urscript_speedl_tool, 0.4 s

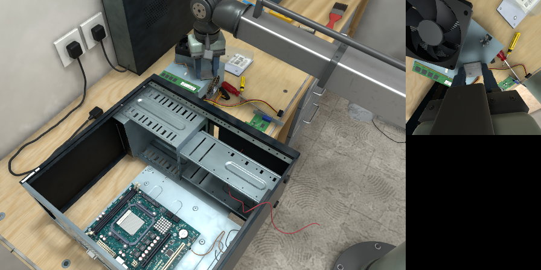R 13 659 739, 0 100 0, 98 0 21, 40. Camera 759, 0 79 61, 100 -1 0

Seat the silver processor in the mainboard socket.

speedl(in_tool([-0.002, 0.000, -0.035, 0.02, 0.00, 0.00]), a=5)
rq_move(167)
